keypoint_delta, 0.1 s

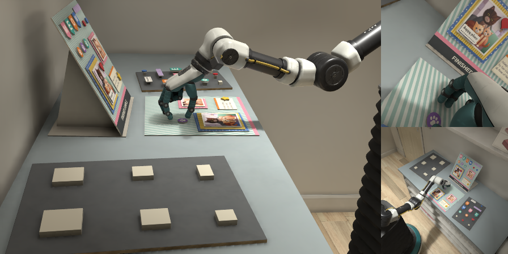R -15 479 1220, 0 100 0, -100 0 -8, 34, tips 15 23 124, 24 71 126, 6 71 125, -10 42 62, -22 40 57. Base. Camera 506, 1 39 92, 100 -4 0

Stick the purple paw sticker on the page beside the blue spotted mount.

R485502500505499500496499499t500500500i500500500m500500500r500500502l500500500 B500500500
